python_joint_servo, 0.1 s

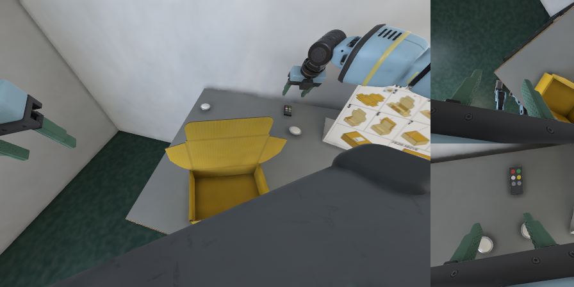R joints 128 71 -108 87 79 -72 49, 557 -544 183, 31 -19 -93, -51 -86 1, 68. L joints 136 50 -87 121 102 -96 72, 428 209 325, 21 1 -98, 0 -100 -1, 66. Torso joints 436. Base. Head -21 52. Camera 167 -27 539, 57 -22 -79, -36 -93 0
right.servo_j([2.237, 1.231, -1.893, 1.517, 1.376, -1.255, 0.859])
right.gripper.move(0.068)
left.servo_j([2.382, 0.877, -1.517, 2.114, 1.774, -1.682, 1.252])
left.gripper.move(0.066)
torso.move(0.436)
base.move(0.000, 0.000, 0.000)
head.move(-0.372, 0.913)

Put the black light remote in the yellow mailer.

right.servo_j([2.196, 1.183, -1.947, 1.351, 1.392, -1.143, 0.840])
right.gripper.move(0.071)
left.servo_j([2.384, 0.876, -1.516, 2.113, 1.777, -1.684, 1.253])
